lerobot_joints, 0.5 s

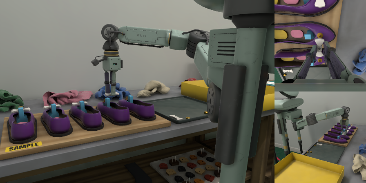R joints 34 113 -85 88 -67 95 -34, 743 125 934, 0 0 -100, 100 0 0, 20. Torso joints 573. Base. Camera -140 474 1131, 86 -46 -21, -47 -88 1
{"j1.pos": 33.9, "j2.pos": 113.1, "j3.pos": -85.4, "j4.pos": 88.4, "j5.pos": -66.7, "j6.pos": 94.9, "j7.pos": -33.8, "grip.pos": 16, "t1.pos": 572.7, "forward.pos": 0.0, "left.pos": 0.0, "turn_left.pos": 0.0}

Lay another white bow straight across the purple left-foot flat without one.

{"j1.pos": 29.9, "j2.pos": 112.7, "j3.pos": -86.7, "j4.pos": 87.0, "j5.pos": -67.3, "j6.pos": 94.2, "j7.pos": -31.6, "grip.pos": 13, "t1.pos": 572.7, "forward.pos": 0.0, "left.pos": 0.0, "turn_left.pos": 0.0}
